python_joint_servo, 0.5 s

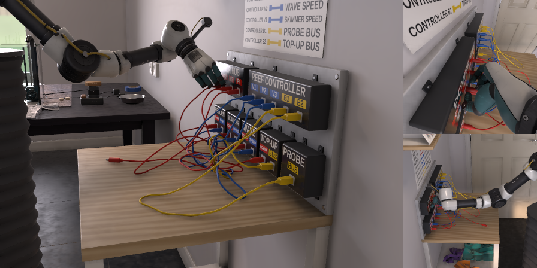R joints 27 29 71 -24 -91 129, 482 -610 195, 45 -39 -80, -65 -76 0, 12, tips 17 27 107, 17 67 108, 7 42 71, -10 40 64, -22 39 57. Torso joints 454. Base. Camera -513 -1307 373, 76 59 -26, 62 -79 1
arm.servo_j([0.474, 0.510, 1.232, -0.414, -1.580, 2.244])
arm.gripper.move(0.012)
arm.move_thumb(0.017, 0.027, 0.107)
arm.move_index(0.017, 0.067, 0.108)
arm.move_middle(0.007, 0.042, 0.071)
arm.move_ring(-0.010, 0.040, 0.064)
arm.move_little(-0.022, 0.039, 0.057)
torso.move(0.454)
base.move(0.000, 0.000, 0.000)

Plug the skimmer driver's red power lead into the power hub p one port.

arm.servo_j([0.247, 0.608, 1.688, -0.199, -1.814, 2.114])
arm.move_thumb(0.017, 0.028, 0.107)
arm.move_index(0.017, 0.066, 0.108)
arm.move_middle(0.006, 0.043, 0.074)
arm.move_ring(-0.010, 0.040, 0.066)
arm.move_little(-0.021, 0.040, 0.059)
